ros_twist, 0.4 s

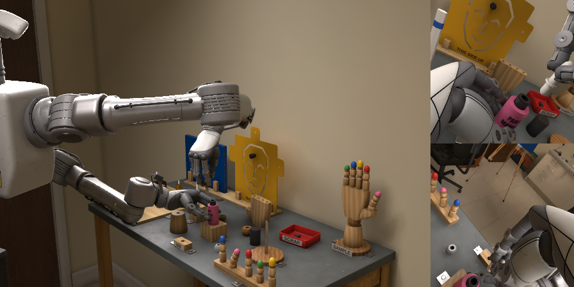R 402 -453 1004, 0 1 -100, -100 3 0, 0, tips 17 41 134, 25 55 135, 7 59 135, -11 45 62. L 423 -455 892, -7 -90 -43, -100 8 0, 24, tips 15 -29 133, 26 -69 135, 6 -69 135, -11 -47 60. Base. Camera -908 -1233 1521, 84 48 -25, 49 -87 -2

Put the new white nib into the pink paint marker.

right_twist: {linear: {x: 0.034, y: -0.013, z: -0.042}, angular: {x: 0.01, y: 0.00, z: 0.50}}
right_gripper: {position: 0.001}
right_thumb: {thumb_x: 0.000, thumb_y: 0.000, thumb_z: 0.000}
right_index: {index_x: 0.000, index_y: 0.000, index_z: 0.000}
right_middle: {middle_x: 0.000, middle_y: 0.000, middle_z: 0.000}
right_ring: {ring_x: 0.000, ring_y: 0.003, ring_z: -0.003}
left_twist: {linear: {x: 0.000, y: 0.000, z: 0.000}, angular: {x: 0.00, y: 0.00, z: 0.00}}
left_gripper: {position: 0.010}
left_thumb: {thumb_x: -0.002, thumb_y: 0.000, thumb_z: 0.000}
left_index: {index_x: 0.000, index_y: 0.000, index_z: 0.000}
left_middle: {middle_x: 0.000, middle_y: 0.000, middle_z: 0.000}
left_ring: {ring_x: 0.000, ring_y: 0.000, ring_z: 0.000}
cmd_vel: {linear: {x: 0.000, y: 0.000}, angular: {z: 0.000}}
